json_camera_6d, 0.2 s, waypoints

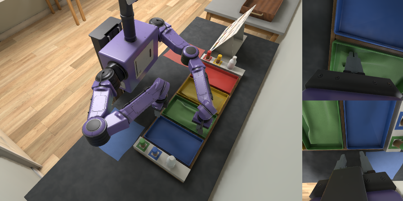R 47 59 1000, 3 56 83, -42 75 -50, 44. L 276 160 1043, 2 56 83, -86 -41 30, 2. Base. Camera 1800, -3 -56 -83
{"right": {"position": [0.047, 0.059, 1.000], "rotation": [0.905, 0.338, -0.258, -0.424, 0.754, -0.501], "gripper": 0.044}, "left": {"position": [0.276, 0.160, 1.043], "rotation": [-0.512, 0.718, -0.472, -0.859, -0.413, 0.303], "gripper": 0.002}, "base": [0.000, 0.000, 0.000]}

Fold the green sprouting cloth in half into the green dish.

{"right": {"position": [0.047, 0.059, 1.000], "rotation": [0.905, 0.338, -0.257, -0.424, 0.755, -0.501], "gripper": 0.044}, "left": {"position": [0.272, 0.164, 1.043], "rotation": [-0.511, 0.718, -0.472, -0.859, -0.412, 0.303], "gripper": 0.005}, "base": [0.000, 0.000, 0.000]}
